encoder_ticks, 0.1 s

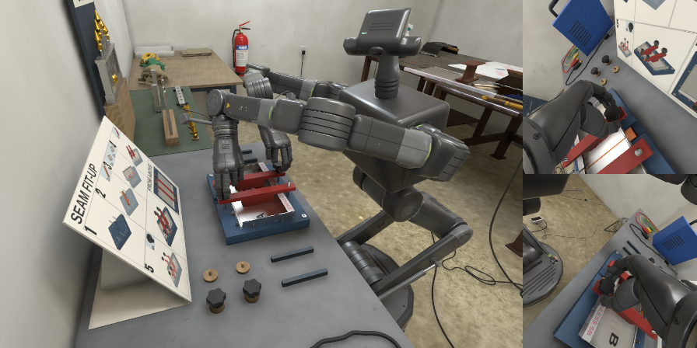R joints 112 43 -85 120 116 -62 -24, 378 -42 897, 0 0 -100, -16 99 0, 34, tips 15 23 125, 24 72 126, 7 71 125, -10 40 66, -21 39 59. L joints 123 -1 -108 68 93 -112 140, 567 36 897, -1 0 -100, -19 -98 0, 33, tips 15 -23 125, 24 -70 126, 6 -71 126, -10 -40 66, -22 -39 59. Torso joints 149. Base. Camera 677 658 1353, -28 -79 -55, -95 32 2
3320,2535,1077,3409,3363,1344,1773,34,15,23,125,24,72,126,7,71,125,-10,40,66,-21,39,59,3452,2035,819,2817,3111,779,3637,33,15,-23,125,24,-70,126,6,-71,126,-10,-40,66,-22,-39,59,149,0,0,2048

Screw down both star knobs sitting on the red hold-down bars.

3455,2565,942,3506,3214,1473,2126,16,16,36,121,23,63,124,6,65,123,-10,40,63,-21,39,57,3498,2098,795,2970,3050,911,3477,16,16,-30,123,23,-64,125,7,-67,124,-10,-40,63,-21,-39,56,150,0,0,2048
